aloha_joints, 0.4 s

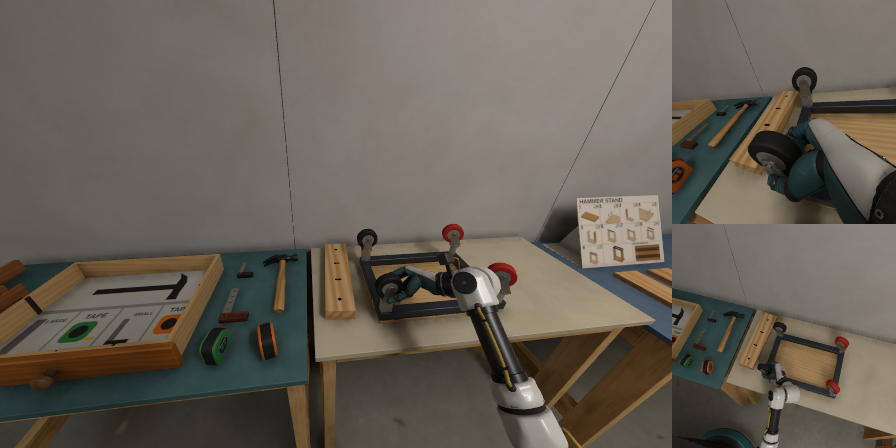R joints 35 29 99 67 -77 31, 595 -225 107, -1 77 -63, 100 1 -1, 33, tips 18 21 125, 25 69 126, 0 69 125, -11 43 56, -22 41 51. Torso joints 248. Base. Camera 146 -16 573, 88 -11 -47, -12 -99 1
[0.614, 0.511, 1.726, 1.176, -1.340, 0.541, 0.34, 0.018, 0.021, 0.125, 0.025, 0.069, 0.126, 0.000, 0.069, 0.125, -0.011, 0.043, 0.056, -0.022, 0.041, 0.051, 0.248, 0.000, 0.000, 0.000]

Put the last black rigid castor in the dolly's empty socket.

[0.619, 0.523, 1.724, 1.187, -1.348, 0.546, 0.60, 0.015, 0.011, 0.124, 0.024, 0.081, 0.126, 0.003, 0.082, 0.125, -0.010, 0.042, 0.061, -0.022, 0.040, 0.055, 0.248, 0.000, 0.000, 0.000]
